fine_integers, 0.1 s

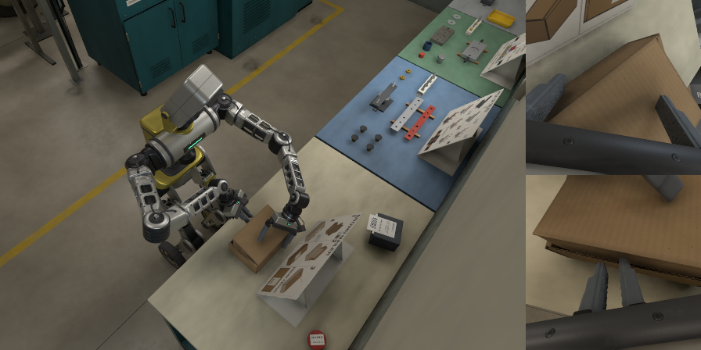R 428 -34 97, 55 22 -80, 37 -93 0, 16. L 566 -42 78, -1 -68 -73, -65 -55 52, 110. Base. Camera 877 -606 1444, -33 47 -82, 77 64 6
42843,-3350,9688,-28231,-5485,-9281,1555,56557,-4232,7849,22651,-8370,3185,11000,0,0,0

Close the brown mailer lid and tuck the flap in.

41846,-3262,10478,-28038,-5694,-9425,1572,56522,-4151,6932,22877,-8604,3196,11000,-7,2,0
